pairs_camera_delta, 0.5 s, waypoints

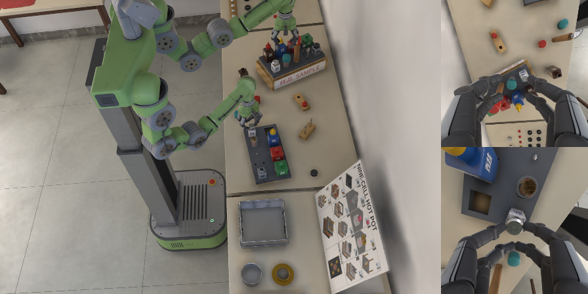R 137 -113 1927, 11 56 82, -88 44 -19, 25, tips 18 -20 146, 18 21 146, -18 7 141, -18 -5 141. L 295 -478 1883, 11 57 82, -99 -1 15, 42, tips 18 29 147, 18 -29 147, -18 -29 147, -18 29 147. Base. Camera 1612, -11 -57 -82

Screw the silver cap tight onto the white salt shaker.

R: position x=+19 y=+0 z=-2 rotation rx=+6.9 ry=+36.1 rz=+52.2 grip=-15 thumb thumb_x=+0 thumb_y=+20 thumb_z=-8 index index_x=+0 index_y=-26 index_z=-11 middle middle_x=+0 middle_y=-11 middle_z=-5 ring ring_x=+0 ring_y=+10 ring_z=-4 | L: position x=+0 y=+0 z=+0 grip=+1 index index_x=+0 index_y=-1 index_z=+0 middle middle_x=+0 middle_y=+0 middle_z=+0 ring ring_x=+0 ring_y=+0 ring_z=+0 | base forward=+0 left=+0 turn_left=+0.0
